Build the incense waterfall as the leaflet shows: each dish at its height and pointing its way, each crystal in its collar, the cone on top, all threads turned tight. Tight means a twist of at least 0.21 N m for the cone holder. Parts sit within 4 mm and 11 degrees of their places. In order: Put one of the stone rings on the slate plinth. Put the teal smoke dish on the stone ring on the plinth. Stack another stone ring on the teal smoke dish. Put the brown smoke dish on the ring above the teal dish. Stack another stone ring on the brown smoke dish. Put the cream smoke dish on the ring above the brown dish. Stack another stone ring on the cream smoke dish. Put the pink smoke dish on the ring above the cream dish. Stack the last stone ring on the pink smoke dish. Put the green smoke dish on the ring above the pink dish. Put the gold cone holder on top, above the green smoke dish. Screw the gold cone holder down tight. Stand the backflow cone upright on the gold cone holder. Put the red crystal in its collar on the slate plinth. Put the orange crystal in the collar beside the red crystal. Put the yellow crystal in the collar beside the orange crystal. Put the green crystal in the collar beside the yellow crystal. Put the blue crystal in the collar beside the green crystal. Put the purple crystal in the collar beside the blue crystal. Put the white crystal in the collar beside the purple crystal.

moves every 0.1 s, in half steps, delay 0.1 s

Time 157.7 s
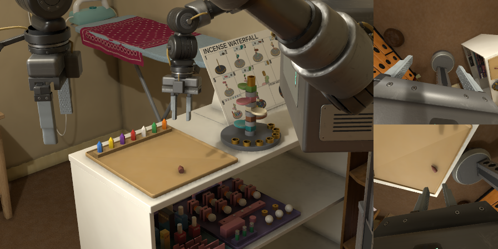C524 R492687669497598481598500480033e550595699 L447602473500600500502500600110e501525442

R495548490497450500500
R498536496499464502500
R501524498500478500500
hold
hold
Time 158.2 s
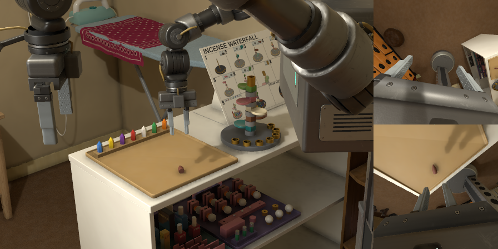C524 R491696667503598479599500514033e542601696 L447602473500600500502500600110e501525442

hold
R500500500
R500508500e502508501 L500508500e500508500
R500524500e502524501 L500524500e500524500
R500542500e500540500 L500544500e498542499
R498556499e498550499 L500556500e498552496
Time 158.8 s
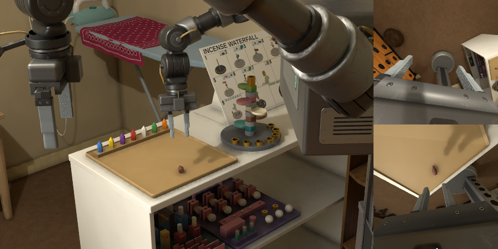C524 R491699667503598479599500514033e541603696 L447605473500600500502500600110e501527442

R498558499e498552499 L500558500e498554496
R500554500e500550500 L500554500e498552499
R502548501e502548501 L500548500e500548500
R502544501e502546501 L500544500e502546501
R502538501e503544503 L500538500e503544503
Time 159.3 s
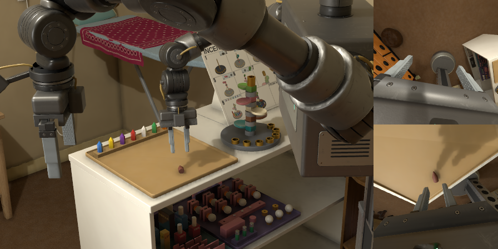C524 R491712667503598479599500514033e541615696 L447618473500600500502500600110e501539441

R500526500e503534503 L500526500e505532504
hold
hold
hold
hold
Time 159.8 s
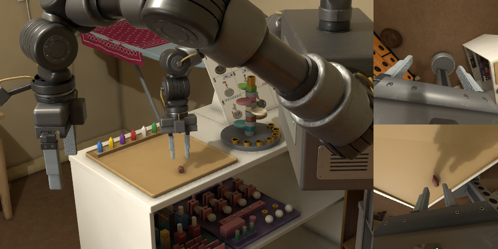C524 R491716667503598479599500514033e541621696 L447622473500600500502500600110e501545442

hold
R500516500
R498530499499500502500
R498544499
R500546500
